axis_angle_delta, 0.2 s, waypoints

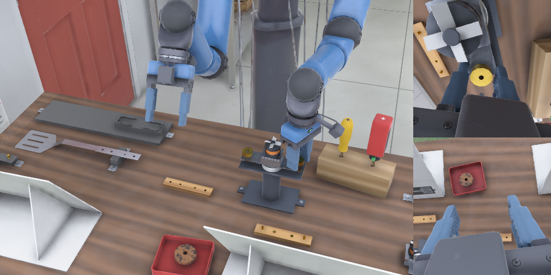R 540 -428 320, 51 -24 -82, -39 -92 3, 66. L 554 -118 150, 0 0 -100, -57 82 0, 35. Base. Camera 1454 -437 1009, -77 8 -64, 15 99 -5

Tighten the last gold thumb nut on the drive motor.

right position: 0.0 0.0 0.0
left position: -0.1 0.1 0.1; rotation: -0.01 0.02 1.00 27.0
base: 0.0 0.0 0.0
